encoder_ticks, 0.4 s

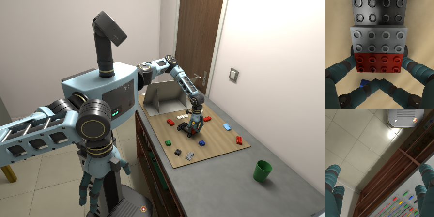R joints 153 79 -127 123 -67 105 133, 350 -321 1253, 0 0 -100, 0 100 0, 112, tips 19 -66 131, 19 66 131, -19 66 131, -19 -66 131. L joints 82 94 -116 110 -101 51 92, 352 443 929, 12 -5 -99, 28 96 -2, 56, tips 18 35 130, 19 -38 131, -19 -5 125, -19 5 125. Torso joints 837. Base. Camera 624 -522 1702, -41 74 -53, 86 51 4
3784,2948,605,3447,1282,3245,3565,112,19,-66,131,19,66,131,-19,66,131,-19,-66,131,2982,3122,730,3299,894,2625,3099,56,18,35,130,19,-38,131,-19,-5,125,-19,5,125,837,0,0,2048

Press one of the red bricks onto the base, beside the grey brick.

3785,2949,605,3448,1282,3246,3565,112,19,-66,131,19,66,131,-19,66,131,-19,-66,131,2981,3126,731,3302,892,2621,3099,41,19,4,121,19,9,113,-19,12,115,-19,-12,115,837,0,0,2048
